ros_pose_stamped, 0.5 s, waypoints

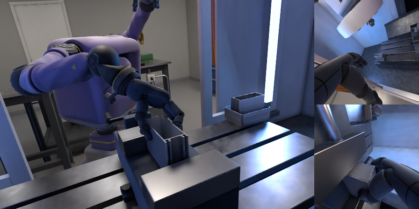R 639 -581 151, 39 -60 -70, 77 63 -11, 39, tips 17 15 105, 26 69 106, 7 69 106. L 406 -80 460, 0 0 -100, -100 0 0, 83, tips 17 11 104, 26 -92 107, 7 -92 107. Camera 786 -907 336, -39 86 -33, 92 38 -11
right_pose: {position: {x: 0.6388, y: -0.5805, z: 0.1510}, orientation: {x: 0.374, y: 0.843, z: -0.210, w: 0.325}}
right_gripper: {position: 0.0385}
right_thumb: {thumb_x: 0.0169, thumb_y: 0.0145, thumb_z: 0.1055}
right_index: {index_x: 0.0263, index_y: 0.0686, index_z: 0.1065}
right_middle: {middle_x: 0.0072, middle_y: 0.0686, middle_z: 0.1065}
left_pose: {position: {x: 0.4064, y: -0.0796, z: 0.4596}, orientation: {x: -0.707, y: 0.707, z: 0.001, w: 0.000}}
left_gripper: {position: 0.0826}
left_thumb: {thumb_x: 0.0167, thumb_y: 0.0108, thumb_z: 0.1042}
left_index: {index_x: 0.0263, index_y: -0.0918, index_z: 0.1066}
left_middle: {middle_x: 0.0072, middle_y: -0.0918, middle_z: 0.1066}

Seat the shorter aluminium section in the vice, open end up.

right_pose: {position: {x: 0.6387, y: -0.5800, z: 0.1416}, orientation: {x: 0.374, y: 0.843, z: -0.210, w: 0.326}}
right_gripper: {position: 0.0407}
right_thumb: {thumb_x: 0.0165, thumb_y: 0.0122, thumb_z: 0.1054}
right_index: {index_x: 0.0263, index_y: 0.0707, index_z: 0.1065}
right_middle: {middle_x: 0.0072, middle_y: 0.0707, middle_z: 0.1065}
left_pose: {position: {x: 0.4063, y: -0.0792, z: 0.4597}, orientation: {x: -0.707, y: 0.707, z: 0.000, w: 0.000}}
